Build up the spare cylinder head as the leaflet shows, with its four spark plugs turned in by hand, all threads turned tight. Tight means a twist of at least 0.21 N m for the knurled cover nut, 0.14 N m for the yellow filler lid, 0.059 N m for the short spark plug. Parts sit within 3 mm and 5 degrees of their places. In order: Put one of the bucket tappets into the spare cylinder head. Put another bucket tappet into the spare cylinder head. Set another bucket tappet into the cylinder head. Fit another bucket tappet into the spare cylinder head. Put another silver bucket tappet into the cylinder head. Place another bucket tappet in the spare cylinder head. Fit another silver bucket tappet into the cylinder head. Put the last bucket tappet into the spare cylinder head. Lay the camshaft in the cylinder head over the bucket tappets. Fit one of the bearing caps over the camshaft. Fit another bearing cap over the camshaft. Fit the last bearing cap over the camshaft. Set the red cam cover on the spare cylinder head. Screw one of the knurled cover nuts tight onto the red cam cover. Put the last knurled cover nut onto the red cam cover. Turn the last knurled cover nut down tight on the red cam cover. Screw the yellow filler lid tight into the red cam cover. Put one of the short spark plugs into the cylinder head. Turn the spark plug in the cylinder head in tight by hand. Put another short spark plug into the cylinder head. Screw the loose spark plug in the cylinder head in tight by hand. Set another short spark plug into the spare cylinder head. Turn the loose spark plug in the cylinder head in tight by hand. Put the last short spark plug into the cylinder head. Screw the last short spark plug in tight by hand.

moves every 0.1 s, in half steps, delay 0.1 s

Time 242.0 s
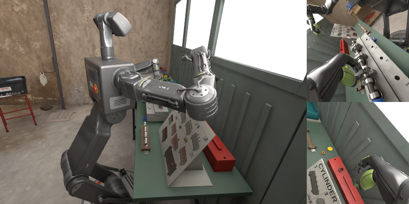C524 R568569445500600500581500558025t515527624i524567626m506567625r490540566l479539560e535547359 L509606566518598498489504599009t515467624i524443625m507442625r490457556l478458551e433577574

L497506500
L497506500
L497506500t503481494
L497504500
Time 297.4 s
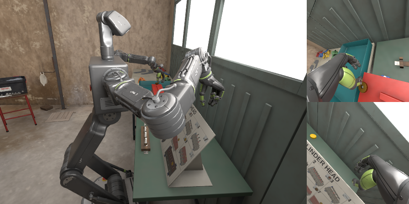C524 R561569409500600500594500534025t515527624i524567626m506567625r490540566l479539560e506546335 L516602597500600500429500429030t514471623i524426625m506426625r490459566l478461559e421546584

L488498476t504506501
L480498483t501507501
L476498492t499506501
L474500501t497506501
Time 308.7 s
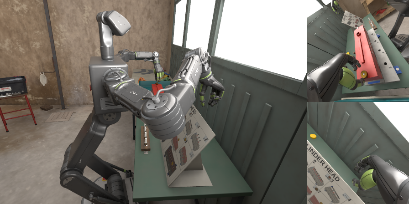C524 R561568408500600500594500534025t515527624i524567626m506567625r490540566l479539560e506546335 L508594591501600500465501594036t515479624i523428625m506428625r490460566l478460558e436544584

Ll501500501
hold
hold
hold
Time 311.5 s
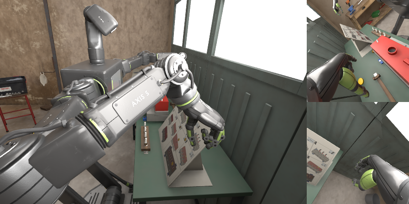C524 R532569336500600500600500496025t515527624i524567626m506567625r490540566l479539560e453546288 L551589525501600500502500600072t515512623i515394624m506456574r490460566l479461559e481543545

B492479457
B495486471
B498493486
hold
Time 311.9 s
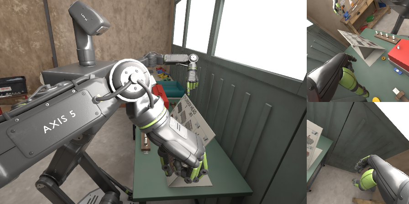C524 R515569313500600501598500482025t515527624i524567626m506567625r490540566l479539560e431546277 L559588498501600500516500599072t515512623i515394624m506456574r490460566l479461559e494543528

hold
hold
hold
hold
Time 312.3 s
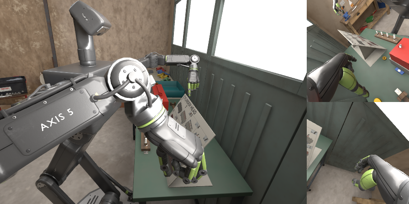C524 R515568313500600500598500482025t515527624i524567626m506567625r490540566l479539560e430546277 L561589498501600499517501599072t515512623i515394624m507456574r490460566l479461559e494543527

hold
hold
hold
hold
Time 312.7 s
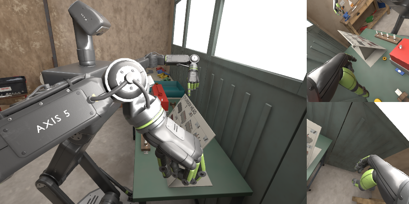C524 R514569313500600500598500482025t515527624i524567626m506567625r490540566l479539560e430546277 L560589497501600499517500599072t515512623i515394624m507456574r490460566l479461559e494543527

hold
hold
hold
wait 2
L486520496501506510500t500492502i499508502
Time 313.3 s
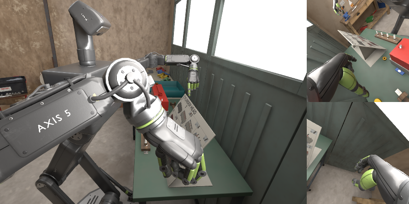C524 R514569313500600500598500482025t515527624i524567626m506567625r490540566l479539560e430546277 L560589497501600499517500599072t515512623i515394624m506456574r490460566l479461559e494543527

L469542490504512523500t500484502i500518502
L442536479505516531500t500484501
L420520473506516533500t500489500i500511500
L426526478509516531500t500492499i500510499
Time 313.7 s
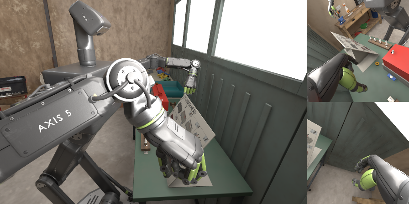C524 R515569313500600500598500482025t515527624i524567626m506567625r490540566l479539560e430546277 L551596494484599503526502597048t515497625i515411626m507456574r490460566l479461559e496545526

L443548484508518533500t500489500i500510500
L471576487508518533500m500500499r500500499e547518461
L493588491509516529500t500496500m499500500r500501500
L500576496508512523500t500498500r500500501
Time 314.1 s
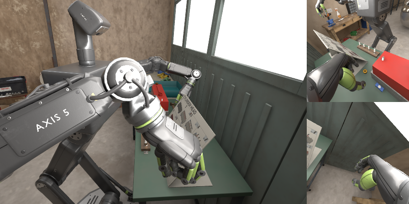C524 R514568313500600500598500482025t515527624i524567626m506567625r490540566l479539560e430546277 L540608492462591513537503593032t515486625i515421626m506456574r490460566l479461559e500548523

L498554500506508515500t500498499i500505499r500500501
L496524500503504506500t501486498i501516497m500500498r500499498l500499498
Lt500497500i500504500m501500500r500500499l500499500
Lt500502501i499495501l500500501
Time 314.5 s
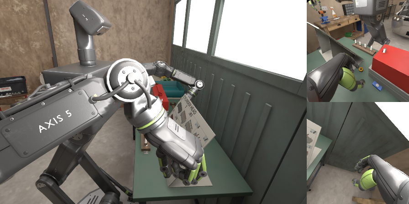C524 R514569313500600500598500482025t515527624i524567626m506567625r490540566l479539560e430546277 L540618491453586518542504591021t515479624i516431624m506456573r490460565l479461558e508554515

Lr500500501
Lt500504500
hold
L500500500
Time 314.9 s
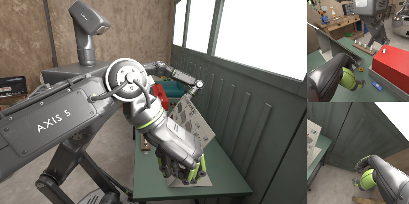C524 R514569313500600500598500482025t515527624i524567626m506567625r490540566l479539560e430546277 L540618491453587518542504591030t515484625i515422626m507456574r490460566l478461560e508554515

hold
L498498502
hold
hold
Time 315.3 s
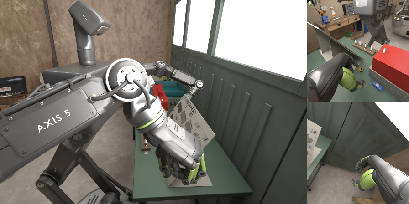C524 R514569313500600500598500482025t515527624i524567626m506567625r490540566l479539560e430546277 L540618491453587518542504591030t515484624i515422626m507456574r490460566l478461560e508554515

hold
L500510486
L499522470
L500524462502502500500
L500520462
